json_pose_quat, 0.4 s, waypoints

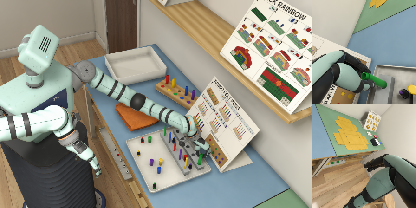R 478 -145 1187, 0 0 -100, 100 0 0, 81, tips 13 -10 103, 18 89 104, 3 90 105. L 674 380 870, 0 0 -100, -93 -36 0, 12, tips 13 -27 105, 18 -53 107, 3 -51 106. Base. Camera 1005 -553 2064, -41 62 -67, 81 58 5
{"right": {"position": [0.478, -0.145, 1.187], "rotation": [0.001, -0.707, -0.707, -0.001], "gripper": 0.081, "thumb": [0.013, -0.010, 0.103], "index": [0.018, 0.089, 0.104], "middle": [0.003, 0.090, 0.105]}, "left": {"position": [0.674, 0.380, 0.870], "rotation": [0.000, -0.826, 0.564, 0.001], "gripper": 0.012, "thumb": [0.013, -0.027, 0.105], "index": [0.018, -0.053, 0.107], "middle": [0.003, -0.051, 0.106]}, "base": [0.000, 0.000, 0.000]}

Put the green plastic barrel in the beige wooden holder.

{"left": {"position": [0.673, 0.379, 0.875], "gripper": 0.000, "thumb": [0.012, -0.032, 0.104], "index": [0.018, -0.048, 0.106], "middle": [0.003, -0.047, 0.106]}}
